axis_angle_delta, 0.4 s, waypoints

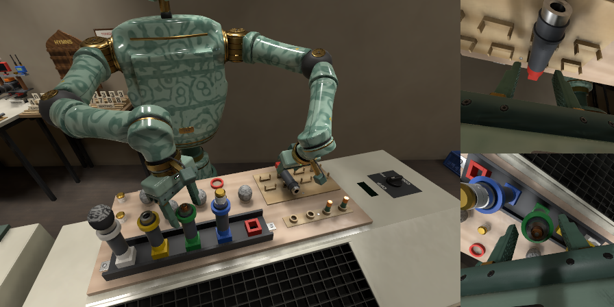R 567 -25 139, 14 14 -98, 71 -71 0, 65. L 409 321 62, -53 0 -85, 0 -100 0, 51. Base. Camera 902 18 523, -80 17 -58, 23 97 -4

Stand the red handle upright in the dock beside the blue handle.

right position: 0.0 0.0 0.0; rotation: 0.59 -0.73 0.33 0.2
left position: 0.1 0.0 -4.0; rotation: -0.51 0.85 0.09 0.4
base: 0.0 0.0 0.0
